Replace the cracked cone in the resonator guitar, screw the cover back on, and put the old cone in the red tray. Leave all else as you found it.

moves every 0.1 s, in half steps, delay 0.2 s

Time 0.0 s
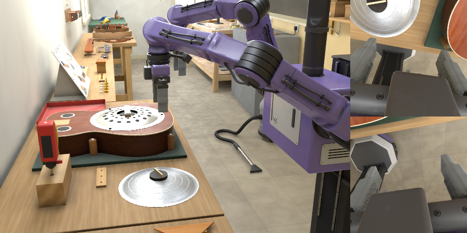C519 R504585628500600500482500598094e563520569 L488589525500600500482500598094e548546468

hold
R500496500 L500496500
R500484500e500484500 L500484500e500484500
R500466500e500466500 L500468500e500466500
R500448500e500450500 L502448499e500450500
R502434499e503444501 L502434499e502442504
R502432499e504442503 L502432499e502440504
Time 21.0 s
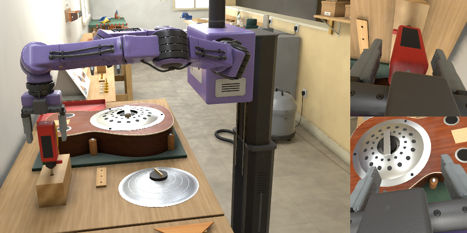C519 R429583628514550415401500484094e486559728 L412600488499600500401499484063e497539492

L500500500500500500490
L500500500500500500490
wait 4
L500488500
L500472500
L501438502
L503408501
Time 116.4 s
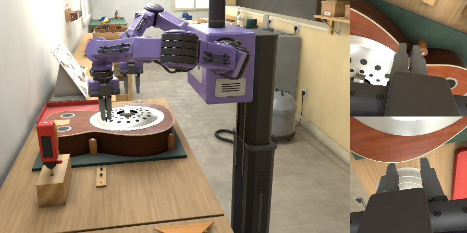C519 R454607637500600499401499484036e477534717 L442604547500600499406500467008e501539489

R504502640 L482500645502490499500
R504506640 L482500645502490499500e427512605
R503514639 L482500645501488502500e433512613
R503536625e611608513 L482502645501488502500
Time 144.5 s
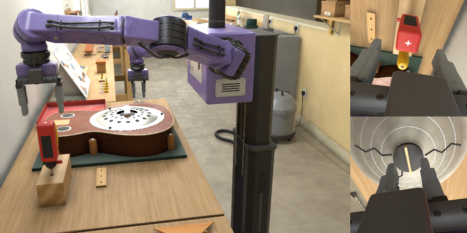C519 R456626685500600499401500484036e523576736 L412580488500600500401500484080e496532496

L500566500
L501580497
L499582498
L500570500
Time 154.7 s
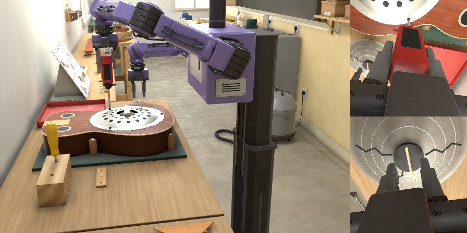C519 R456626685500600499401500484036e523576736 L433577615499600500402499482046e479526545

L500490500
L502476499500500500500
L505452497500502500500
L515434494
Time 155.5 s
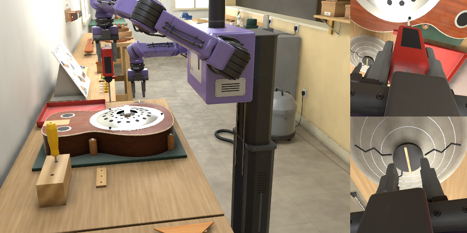C519 R456626685500600499401500484036e523576736 L435569615499600500403499477046e481521545

L626494451
L633498447499504498500
L635498447499506498500
L634500449
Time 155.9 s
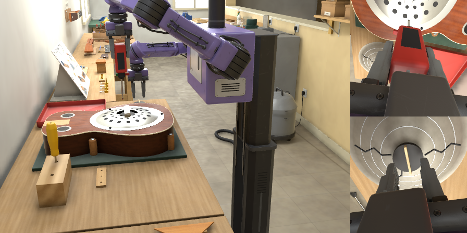C519 R456626685500600499401500484036e523576736 L450565609499600500402499479046e484518532

L629500449499506498500
L622504453
L601518460499504498500
L575534471
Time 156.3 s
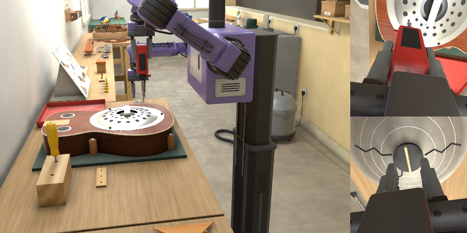C519 R456626685500600499401500484036e523576736 L471565601499600500402499482046e489517519

L545542483
L523538492
L508524498
hold
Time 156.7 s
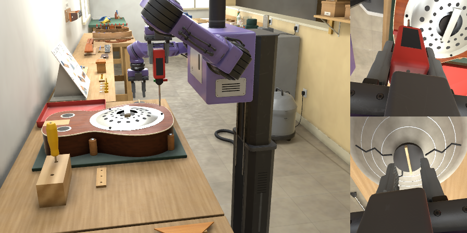C519 R456626685500600499401500484036e523576736 L485569595499600500401499484046e491519512

hold
L502500499
hold
hold
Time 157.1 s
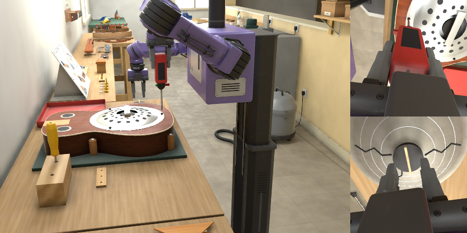C519 R456626685500600499401500484036e523576736 L486573595500600499401500484046e491520512

L500502500
L500508500
L500512500
L500516500
L500516500
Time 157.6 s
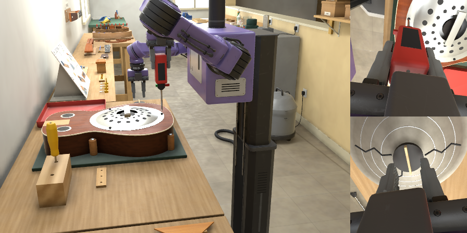C519 R456626685500600499401500484036e523576736 L486573595500600499401500484046e491520512

L500516500
L500518500
L500516500
L500514500
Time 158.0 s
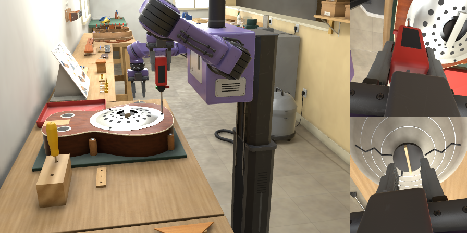C519 R456626685500600499401500484036e523576736 L486575595500600499401500483046e490521512

L499512498
L501510497
hold
hold
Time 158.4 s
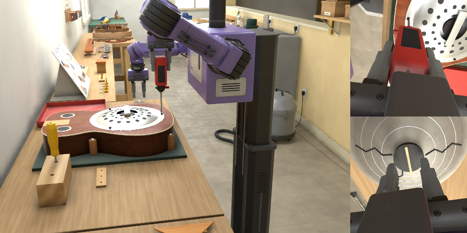C519 R456626686500600499401500484036e523576736 L486575596499600500401499484046e490521511

hold
hold
hold
L501508497
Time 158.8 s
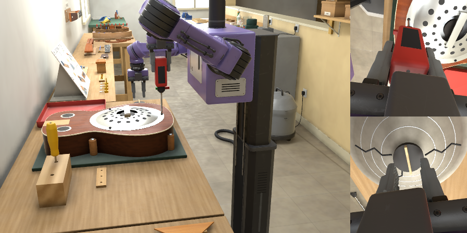C519 R456626685500600499401500484036e523576736 L486576595499600500401499484046e490522512

hold
L501510497
hold
L499512498
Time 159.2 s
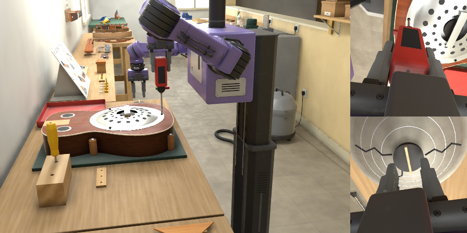C519 R456626685500600499401500484036e523576736 L486576595499600500401499484046e490522511

hold
hold
L499510498
hold
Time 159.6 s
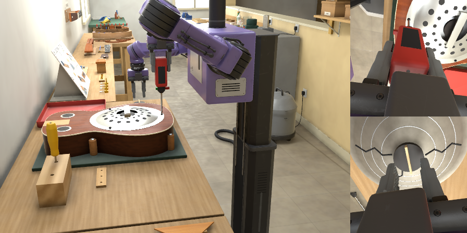C519 R456626685500600499401500484036e523576736 L486576595499600500401499484046e490522511

L499510498
hold
hold
L501510497
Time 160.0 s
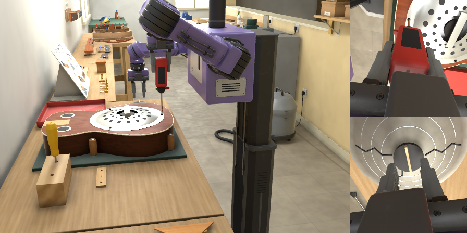C519 R456626685500600499401500484036e523576736 L486576595499600500401499484046e490522512

hold
L499512498
hold
L499510498
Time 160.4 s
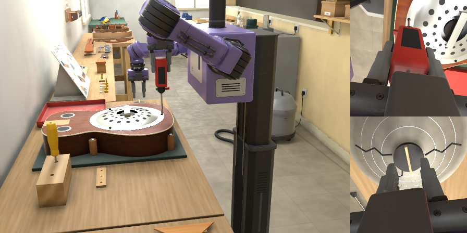C519 R456626685500600499401500484036e523576736 L486577595499600500401499484046e490522512

hold
hold
hold
L502512499
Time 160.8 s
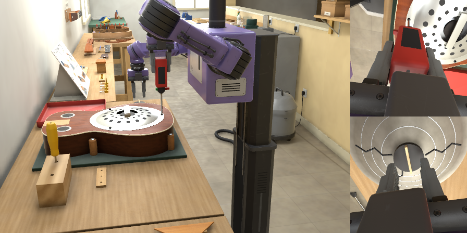C519 R456626685500600499401500484036e523576736 L486577595500600500402500482046e490522511

hold
hold
hold
L499510498
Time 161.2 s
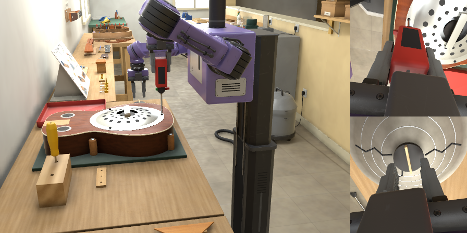C519 R456626685500600499401500484036e523576736 L486577595499600500402499482046e490522511

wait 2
R500506500 L499508498499494498500
R500512500502502499500 L499506498500486500500
R500522500 L499502498
R500528500 L501496497
R500528500 L499486498
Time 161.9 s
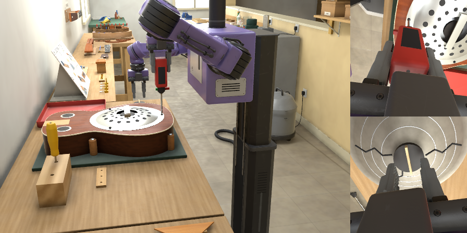C519 R456627686500600500401500484036e523576736 L486577595499600500402499480046e490522511

R500524500 L499474498
R502516499 L496450497
R502508499500500500464 L492436493500502500500
L474438477
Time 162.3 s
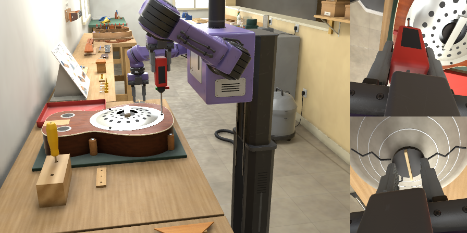C519 R456631685500600500401500484036e523576736 L486575595500600500403499476046e491521511

L453452462500504500500
L427472439
L408486424500504500500
L398494414500504500500
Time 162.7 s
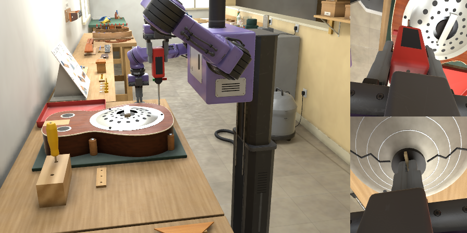C519 R456632685500600500401500484003e523576736 L483566593500600500403500477046e494518509

L393498410498506501500
R500500500 L391500411498506501500
L391500411498506501500
L393500414
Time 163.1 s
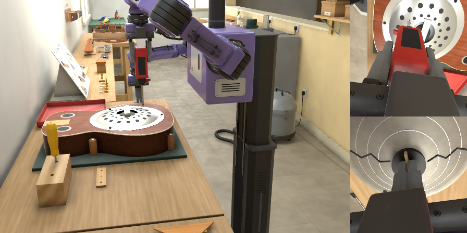C519 R456632685500600500401500484003e523576736 L465565578500600500402500480046e499520501

L400502418500504500500
L419516432
L441532448
L466542470
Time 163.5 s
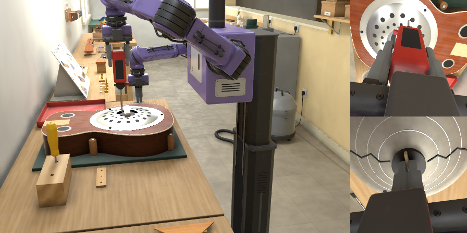C519 R456632685500600500401500484003e523576736 L450565566500600500402500482046e500521499

L484538486
L494524497
hold
hold
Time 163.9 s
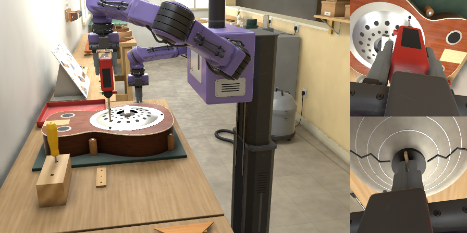C519 R456632685500600500401500484003e523576736 L442571559500600500401500483046e499524498

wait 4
L503498501
hold
hold
hold
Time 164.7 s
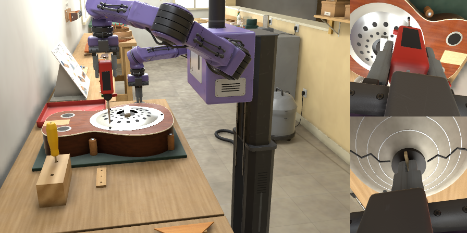C519 R456632685500600500401500484003e523576736 L442572559500600500401500483046e499525498

L500498500
L500504500
L500510500
L502514499
L502516499
L502516499
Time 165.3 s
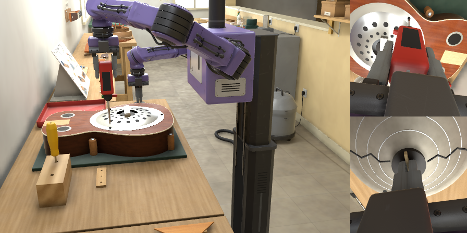C519 R456632685500600500401500484003e523576736 L442573559500600500401500483046e499525497

L500516500
L500516500
L502516499
L502518499
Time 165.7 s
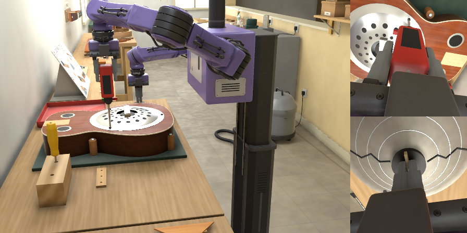C519 R456632685500600500401500484003e523576736 L442576559500600500401500483046e498526497

L500516500
hold
hold
hold
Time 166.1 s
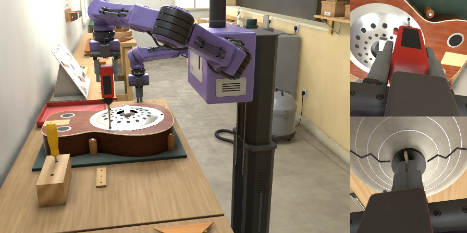C519 R456632686500600500401500484003e523576736 L443576559499600500401499483046e498526497

hold
hold
hold
hold
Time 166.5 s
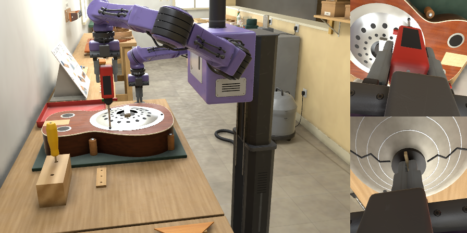C519 R456632685500600500401500484003e523576736 L442576560499600500401499483046e498527497

hold
hold
L499514498
hold
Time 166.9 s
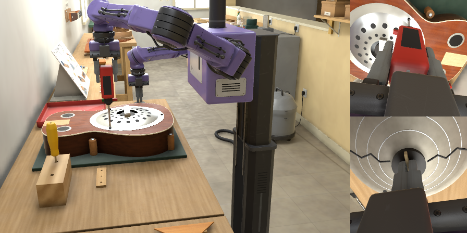C519 R456632685500600500401500484003e523576736 L442576560499600500401499483046e498527497

hold
hold
hold
hold
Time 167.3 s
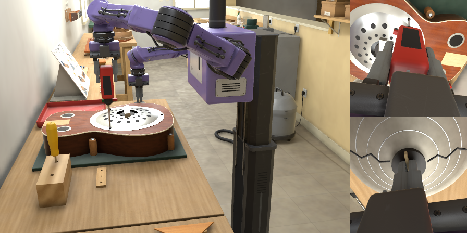C519 R456632685500600500401500484003e523576736 L442576560499600500401499483046e498527497

hold
L499514498
hold
hold
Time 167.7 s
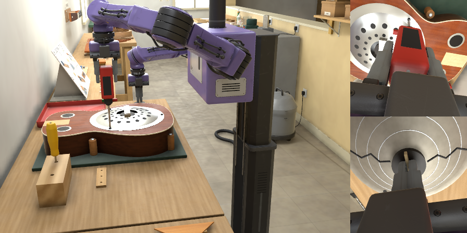C519 R456632685500600500401500484003e523576736 L442577560499600500401499483046e498527497

hold
hold
hold
L499514498
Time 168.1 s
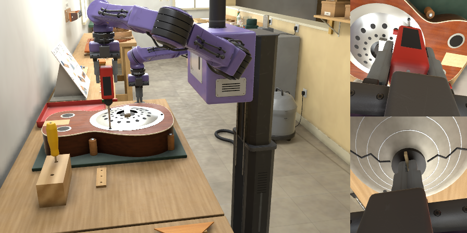C519 R456632685500600500401500484003e523576736 L442577560499600500401499483046e498527497

hold
hold
hold
hold
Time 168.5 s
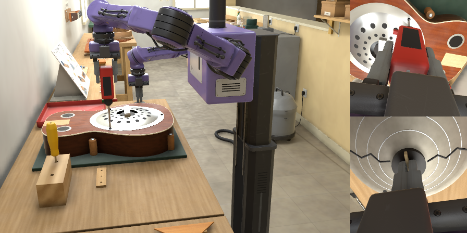C519 R456632685500600500401500484003e523576736 L442577559499600500402499482046e498527497

hold
hold
hold
hold
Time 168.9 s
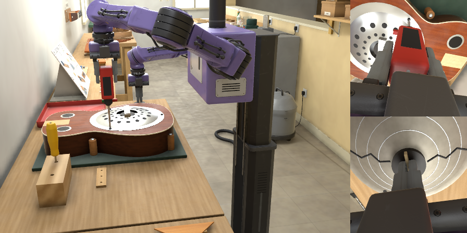C519 R456632685500600500401500484003e523576736 L442577559499600500402499481046e498527497

R497488499 L499510498499496498500
R497472499 L499508498499488498500
R495444498 L499504498
R487420498 L501500497
R467410493500500500500 L502490499500496500500
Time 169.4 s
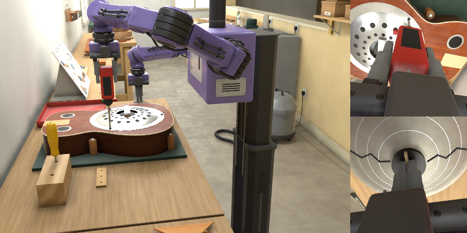C519 R456631686500600500401500484003e523576736 L442577559499600500402499480046e498527497

R441416486 L501476497
R407442479 L499452494500500500500
R380466475 L495434487
R363486473 L486440465500504500500
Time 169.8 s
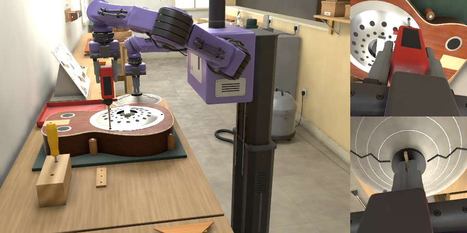C519 R452618685500600500401500484003e517570737 L442576559500600500403500476046e498527497

R356494472 L473456437
R353498471 L462476407
R353498470 L452488385500502500500
R353500470 L449494373500504500500
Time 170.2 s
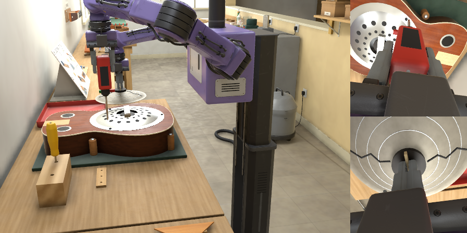C519 R432614681502600500401502484003e496551733 L441567555500600500403500477046e501523497

R353500470 L447498370
R353502471e396488399 L446498368498504501500
R356502472e403506395 L445498371498504501500
R371514474e413522397 L444498369498504501500
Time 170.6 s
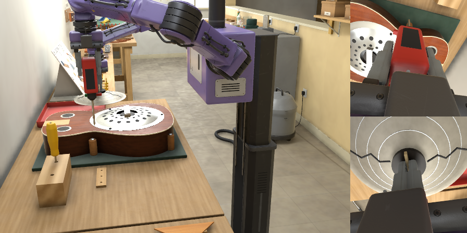C519 R406613675501600500401501484003e473538715 L431566533500600500402500479046e505524493

R390530477e426534403 L446498368498504501500
R422556485e445548427 L446498368498504501500
R453576493e463550452 L447498370498504501500
R478576501 L451508381498504501500
